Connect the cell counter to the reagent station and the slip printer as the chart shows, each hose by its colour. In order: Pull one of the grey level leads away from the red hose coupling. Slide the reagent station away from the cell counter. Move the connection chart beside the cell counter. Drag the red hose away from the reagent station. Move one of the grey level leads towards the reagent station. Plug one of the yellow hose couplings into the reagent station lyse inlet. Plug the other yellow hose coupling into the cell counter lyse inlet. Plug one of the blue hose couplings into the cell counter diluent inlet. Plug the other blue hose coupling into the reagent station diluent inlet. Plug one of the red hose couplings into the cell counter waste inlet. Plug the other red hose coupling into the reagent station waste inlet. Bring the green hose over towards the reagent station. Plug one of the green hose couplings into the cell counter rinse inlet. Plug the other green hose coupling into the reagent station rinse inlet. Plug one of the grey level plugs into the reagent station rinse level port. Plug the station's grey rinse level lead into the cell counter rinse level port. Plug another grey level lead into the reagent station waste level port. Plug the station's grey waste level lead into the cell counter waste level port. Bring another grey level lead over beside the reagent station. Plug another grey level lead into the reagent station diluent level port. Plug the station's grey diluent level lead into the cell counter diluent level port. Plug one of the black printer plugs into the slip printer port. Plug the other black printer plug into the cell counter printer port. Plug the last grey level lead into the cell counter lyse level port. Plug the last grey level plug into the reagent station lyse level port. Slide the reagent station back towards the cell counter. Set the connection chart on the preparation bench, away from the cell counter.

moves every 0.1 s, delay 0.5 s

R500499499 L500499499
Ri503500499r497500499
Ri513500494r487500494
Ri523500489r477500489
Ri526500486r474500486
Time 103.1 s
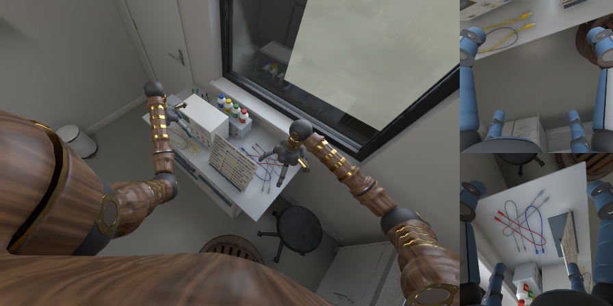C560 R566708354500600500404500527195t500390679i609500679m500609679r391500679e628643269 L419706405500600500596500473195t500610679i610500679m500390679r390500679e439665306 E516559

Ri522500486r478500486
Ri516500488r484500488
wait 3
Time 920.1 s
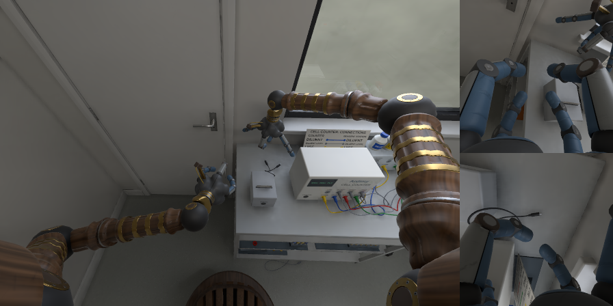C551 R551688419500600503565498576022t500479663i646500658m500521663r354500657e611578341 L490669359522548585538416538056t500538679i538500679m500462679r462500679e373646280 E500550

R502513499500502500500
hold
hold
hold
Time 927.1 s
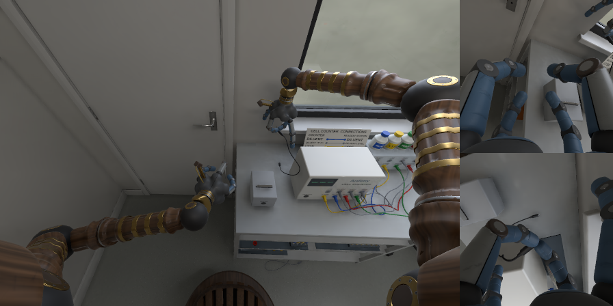C551 R560661421500600500589500547000t500492662i615500677m500509662r385500677e617561338 L490668359522548585539416538056t500538679i538500679m500462679r462500679e373646280 E500550

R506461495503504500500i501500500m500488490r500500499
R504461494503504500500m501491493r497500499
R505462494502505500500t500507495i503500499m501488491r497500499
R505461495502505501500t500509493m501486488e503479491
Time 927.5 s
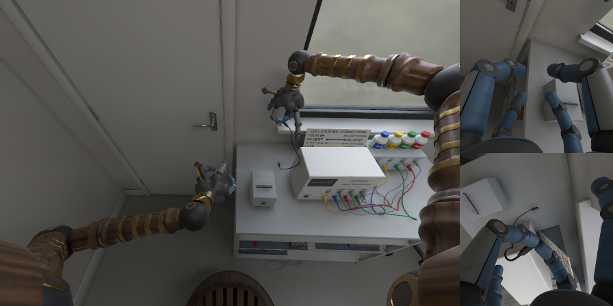C551 R563643420500600503591499540000t500492662i614500677m499509662r386500678e623549333 L490669359522548585539416538056t500538679i538500679m500462679r462500679e373646280 E500550

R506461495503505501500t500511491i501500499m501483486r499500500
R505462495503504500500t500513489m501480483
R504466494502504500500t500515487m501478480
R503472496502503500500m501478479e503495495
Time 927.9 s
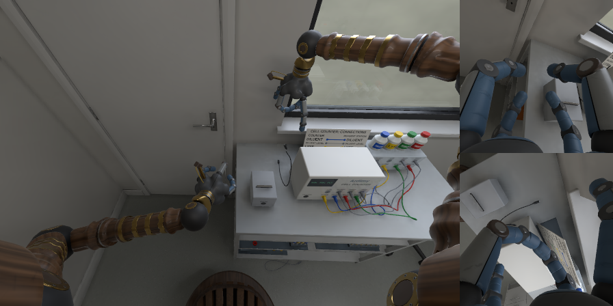C551 R566626418501600508594497534000t500494660i614500678m499507660r386500677e626539328 L490669359522548585539416538056t500538679i538500679m500462679r462500679e373646280 E500550

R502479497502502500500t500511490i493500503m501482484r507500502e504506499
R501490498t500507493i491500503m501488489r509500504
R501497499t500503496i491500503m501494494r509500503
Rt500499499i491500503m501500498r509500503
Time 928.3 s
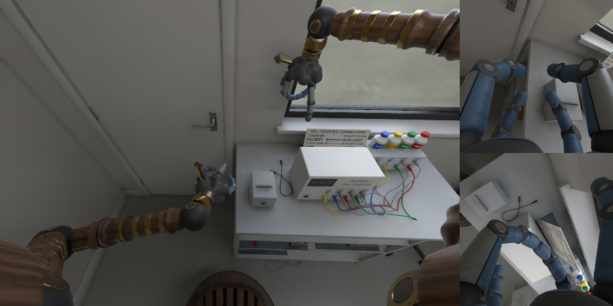C551 R568612417500599512596496528000t500494661i615500677m499507660r385500677e628532324 L490669359522548585539416538056t500538679i538500679m500462679r462500679e373646280 E500550

Rt500496501i501500500m501504501r500500499
Ri512500496r488500495
Ri519500492r481500492
R499499498t500497502i538500478m501504503r461500478
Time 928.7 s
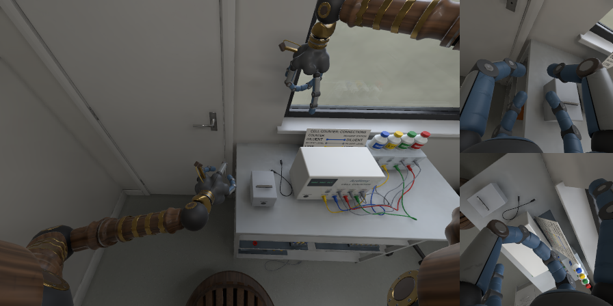C551 R569603416500599514597496524000t500493661i608500679m499507660r391500680e631531321 L490669359522548585539416538056t500538679i538500679m500462679r462500679e373646280 E500550

R499499498t500501501m500501502
R499499498m500499502
Rt500503501
Rt500503500i502500498m500497500
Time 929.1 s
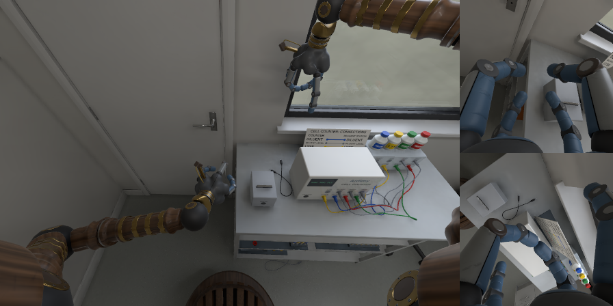C551 R569603416500599514597496524000t500490661i608500680m499510660r393500680e631531321 L490669359522548585539416538056t500538679i538500679m500462679r462500679e373646280 E500550

Rt500503500m500496500
R499505497499499500500t500501500m500498500
R497515495499498500500t500494500i502500498m500504500
R496527493498496500500t500488500i503500497m500511500
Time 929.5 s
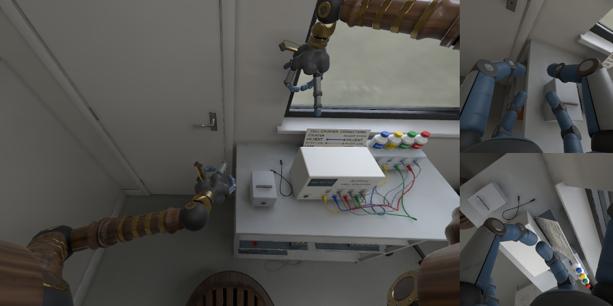C551 R569603416501599514597496524002t500490662i645500659m500511663r355500659e631531321 L490669359522548585539416538056t500538679i538500679m500462679r462500679e373646280 E500550

R495537491497494500500t500488500m500512500e500520508
R494543490497493499500t500492500m500509500e499521508
R494544489497492499500e499525509
R494544489497492500500e499525508
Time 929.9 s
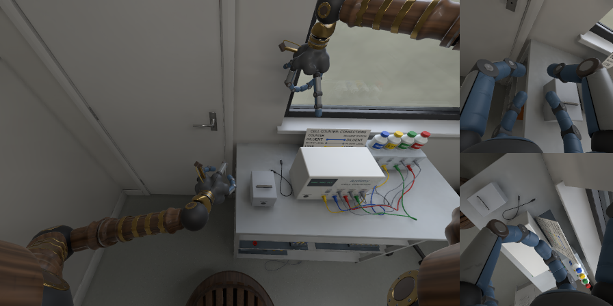C551 R569605415500599513597496525000t500492663i644500660m500509664r354500658e631533322 L490669359522548585539416538056t500538679i538500679m500462679r462500679e373646280 E500550

R494544489497493500500e498525508
R494544489497493500500e497528509
R495544491497493500500e496528509
R496545492497493500500e494526509
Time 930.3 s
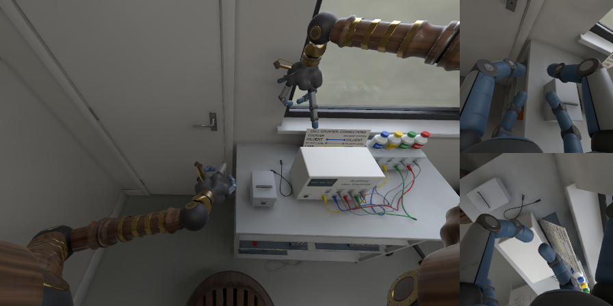C551 R567621412500600509594497534021t500479663i644500660m500520663r354500658e632541324 L490669359522548585539416538056t500538679i538500679m500462679r462500679e373646280 E500550

R496545492497493500500
R496544493498495500500
R497544494e495529506
R498545495500499500500e493525506
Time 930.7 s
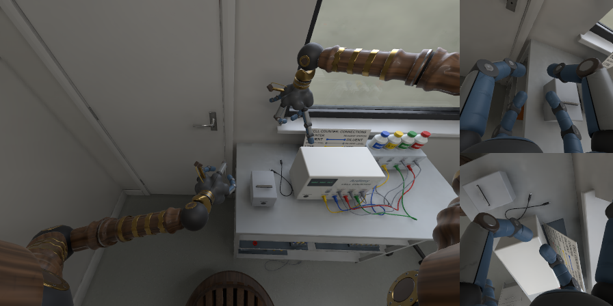C551 R564641408500600504589499545023t500479663i643500660m500521663r354500658e631552327 L490669359522548585539416538056t500538679i538500679m500462679r462500679e373646280 E500550

R498545496
R498545497
R499545498e492528504
R500545499
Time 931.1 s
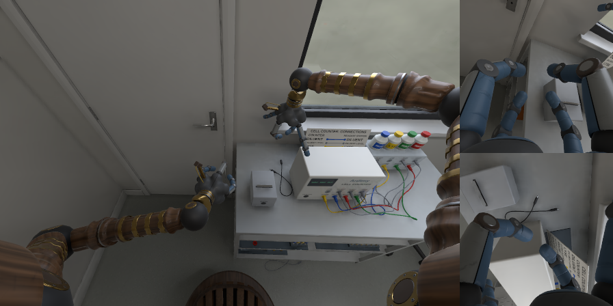C551 R563662405500600499585501552023t500479663i643500660m500521663r354500658e630564329 L490668359522548585539416538056t500538679i538500679m500462679r462500679e373646280 E500550

R499543499
R500537498e490524503
R500529498
R500517499
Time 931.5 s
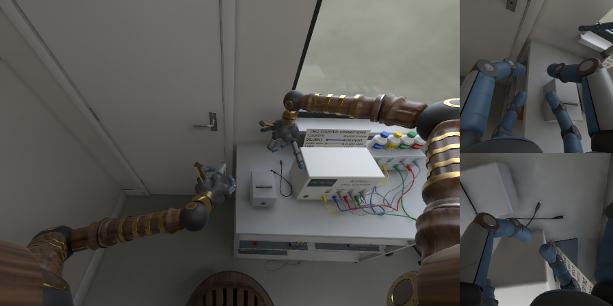C551 R562683404499600499585501553023t500479663i643500660m500521663r354500658e627576331 L490669359522548585539416538056t500538679i538500679m500462679r462500679e373647280 E500550

hold
hold
hold
hold
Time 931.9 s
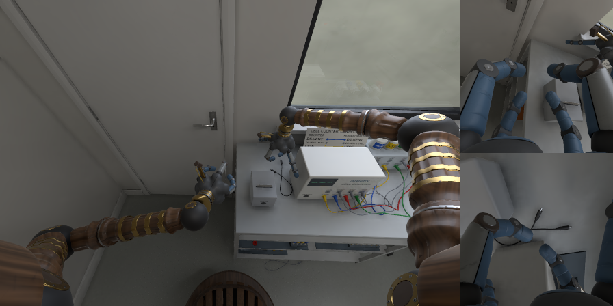C551 R562700404500600499585501553023t500479663i643500660m500521663r354500658e624586332 L490668359522548585539416538056t500538679i538500679m500462679r462500679e373646280 E500550

hold
hold
R500499500
hold
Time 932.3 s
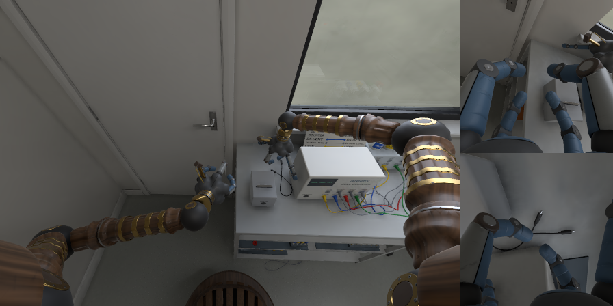C551 R562703404500600500585501553023t500479663i643500660m500521663r354500658e623587332 L490668359522548585539416538056t500538679i538500679m500462679r462500679e373646280 E500550

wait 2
R500508499
R500519501
R501531502500501500500e486522503
R501539502501502499500e483523504
R501542501e482526503
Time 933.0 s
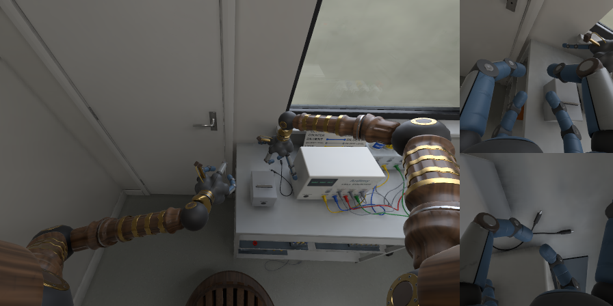C551 R563703404500600500585501553023t500479663i643500660m500521663r354500658e623587332 L490668359522548585539416538056t500538679i538500679m500462679r462500679e373646280 E500550

R500540500501501500500e483528501
R500530500
R500521499
R501510499
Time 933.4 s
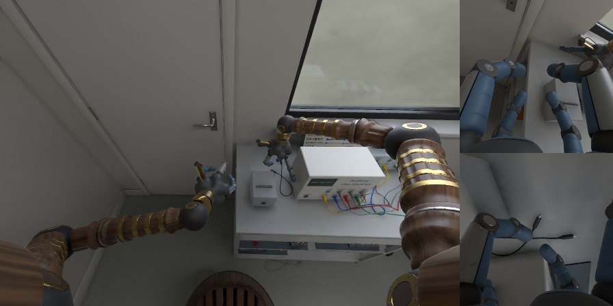C551 R563714405500600499585501552023t500479663i643500660m500521663r354500658e619595333 L490669359522548585539416538056t500538679i538500679m500462679r462500679e373646280 E500550

hold
hold
hold
Rt500503500i503500498m500497500
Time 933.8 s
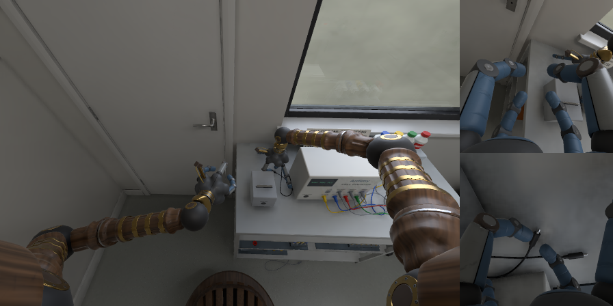C551 R563729406500600500586501551023t500479663i643500660m500521663r354500658e614604332 L490669359522548585539416538056t500538679i538500679m500462679r462500679e373646280 E500550

Rt500505500m500495500
Rt500505500m500495500
Rt500505500m500495500
Rt500505500m500495500
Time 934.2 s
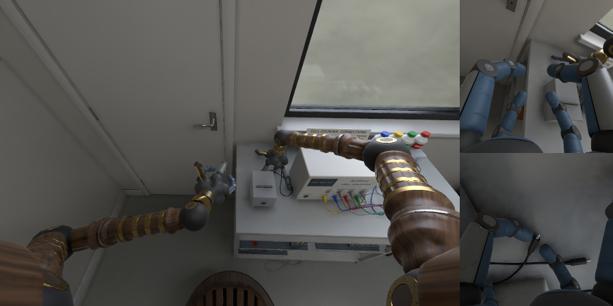C551 R563731406500600500586500551023t500479663i643500660m500521663r354500658e613605332 L490668359522548585539416538056t500538679i538500679m500462679r462500679e373646280 E500550

Rt500505500m500495500
Rt500502498m500496497
Rt500507493i495500505m500487489r505500504
Rt500512488i492500506m500479481r507500506
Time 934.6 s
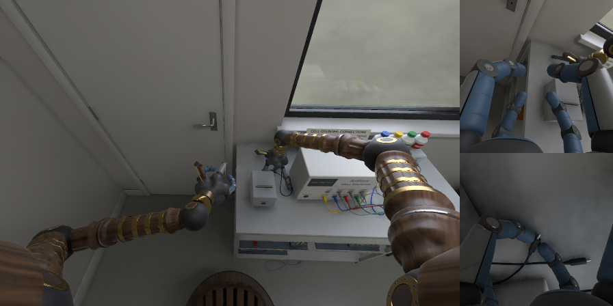C551 R563731406500600500586500551013t500484663i646500658m500516663r354500658e614605332 L490669359522548585539416538056t500538679i538500679m500462679r462500679e373646280 E500550

Rt500513489m500479482r508500506
Rt500513490i490500508r508500506
Ri494500505r508500506
Ri495500504m501479483r508500505
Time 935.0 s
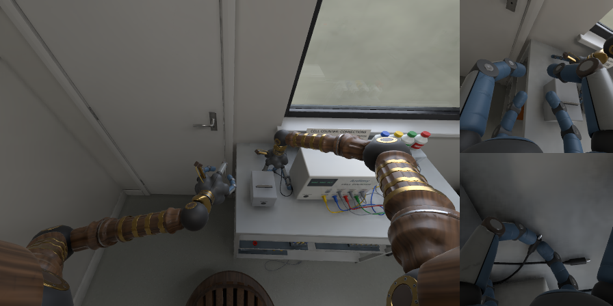C551 R563731406500600500586500551006t500487662i645500658m500513662r355500658e614605332 L490669359522548585539416538056t500538679i538500679m500462679r462500679e373646280 E500550

Ri495500503r508500505
Rt500513489r508500505
R499499499i496500503r508500505
R500497498
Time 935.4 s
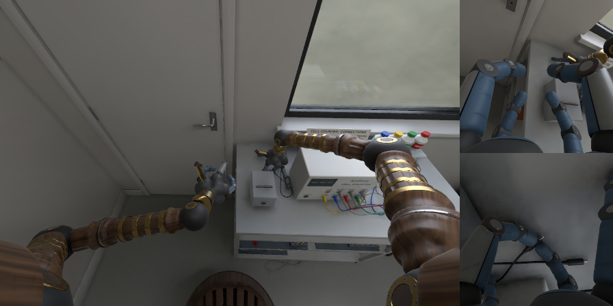C551 R563731406500600500586500551004t500488661i635500667m499512661r364500665e614605332 L490669359522548585539416538056t500538679i538500679m500462679r462500679e373646280 E500550

R500492498r508500505
R500487499r508500505
R500481499i499500500r509500505
R500479499r509500504e503487503
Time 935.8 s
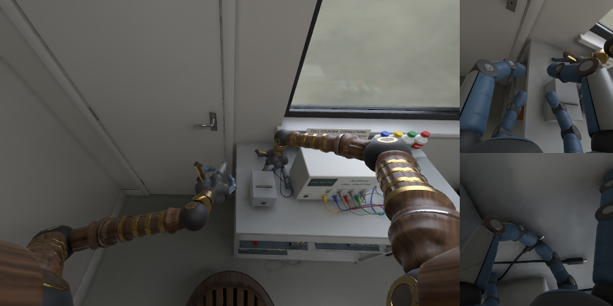C551 R563730406500600501586500551004t500488662i630500670m499512662r368500668e614605332 L491669359522548585538416538056t500538679i538500679m500462679r462500679e373646280 E500550

R499486499
Ri496500502r504500502
Ri493500504
hold
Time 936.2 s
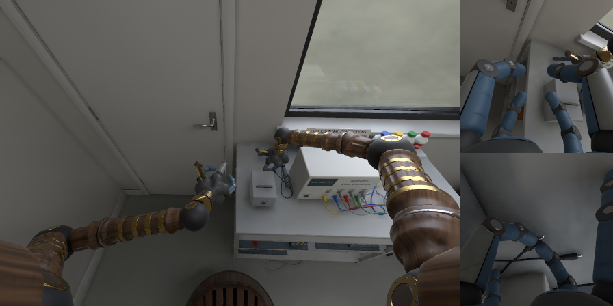C551 R563725406500600500586500551004t500488662i629500671m499512662r377500674e616602332 L490669359522548585539416538056t500538679i538500679m500462679r462500679e373646280 E500550

R500497499t500515488i495500503m502477480
R499485499t500516486i497500502m502476478
R499471499t500517486m502475477
R499463500i499500500e507479502
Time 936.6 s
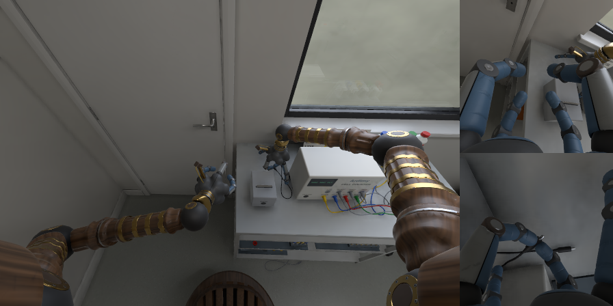C551 R563722406500600500586500551004t500488662i625500673m499512662r384500677e617599332 L490669359522548585539416538056t500538679i538500679m500462679r462500679e373646280 E500550

R499460500e506476503
R498459500e505476503
R498459500i498500500
R497459500499501502500
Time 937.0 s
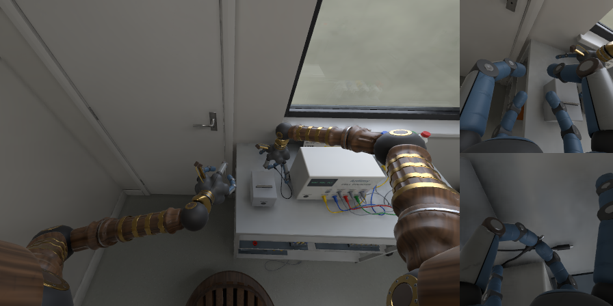C551 R563716406500600500586500551004t500489662i621500676m499512662r384500677e619596332 L490669359522548585539416538056t500538679i538500679m500462679r462500679e373646280 E500550

R497459500499502504500i496500501
R497459500499502505500e508482497
R497460500499501505500e507482497
R497460500500501505500e507485497
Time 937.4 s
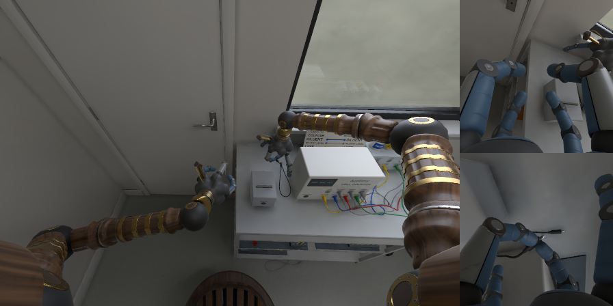C551 R562699406500600501586500551004t500489662i619500676m499512662r384500677e623584332 L490669359522548585539416538056t500538679i538500679m500462679r462500679e373646280 E500550

R496460500499502505500e506488496 L500498499
R496459500499502505500e506487496 L504491501501499497500e504502501
R495460500499502507500e506488496 L509483504501499494500e509507501
R496465500499503511500e511498491 L514476506501498490500e515514500
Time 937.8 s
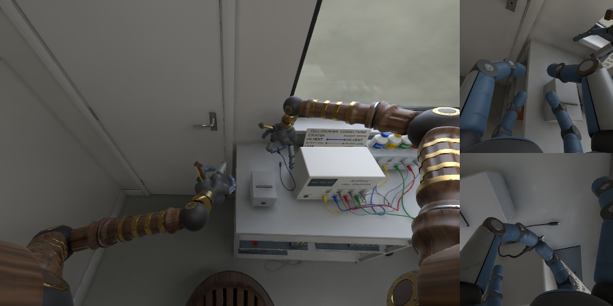C551 R561681407493600500587506549004t500489662i615500677m499512662r384500677e628576330 L490669359522548585539416538056t500538679i538500679m500462679r462500679e373646280 E500550

R498466501498505516500e514506487 L518468507502497487500e519515498
R498469500497505518500 L519468507503497485500e520516497
R498468500497505518500 L518469507503497485500e520515495
R497468500497505518500 L515471507503497485500e519515494
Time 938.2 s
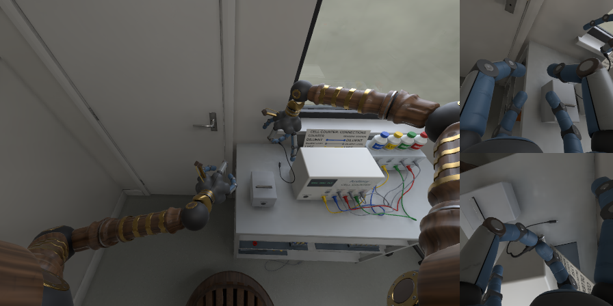C551 R559664407485599499588514546004t500489662i615500677m499512662r384500677e633569327 L492665360524547585535414537056t500538679i538500679m500462679r462500679e375648280 E500550

R497469500496505518500 L514472506503497484500e519514493
R496469500496505518500 L513473506502498484500e519514493
R495469500496505519500 L514474506502499484500e520514493
R495470500495505519500 L514474506502499484500e521514493
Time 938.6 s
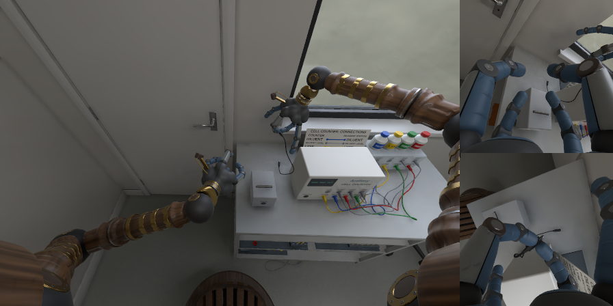C551 R557649408461592498585536539004t500489662i615500677m499512662r384500677e639572321 L500651364529539588514408536056t500538679i538500679m500462679r462500679e383655279 E500550

R495470500495504518500 L513474506502499484500
R494470501495503518500 L513474506502499484500
R493471501495503518500 L514473506502499484500
R493475500494503518500 L515472507502499484500e531514493
